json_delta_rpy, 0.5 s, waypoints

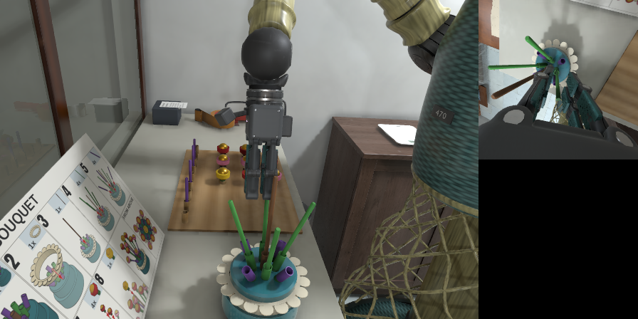R 631 109 1009, 3 27 -96, -13 -95 -28, 26. Base. Camera 778 611 1324, -18 -87 -45, -98 17 6

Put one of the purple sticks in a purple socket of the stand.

{"arm": {"position": {"x": 0.3, "y": -8.6, "z": 22.5}}}
